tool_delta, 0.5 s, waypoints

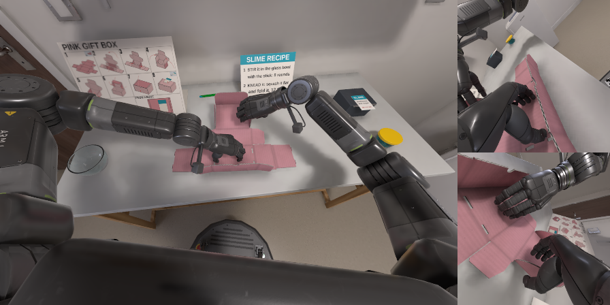R 83 443 439, -11 85 52, -98 0 -21, 45, tips 15 17 124, 21 77 125, 4 77 125, -12 78 122, -28 80 110. L -7 507 285, 0 99 11, -99 1 -12, 67, tips 15 -6 124, 21 -88 125, 4 -87 125, -12 -88 121, -27 -90 109. Base. Head 6 54. Camera 1325, -1 85 53, 100 1 0

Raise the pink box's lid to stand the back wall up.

R501503446501500501501t500500500i500500500m500500500r500499500l500500500 L503504516499501499485t507482501i501511500m500500500r500500500l500500500 B500500500
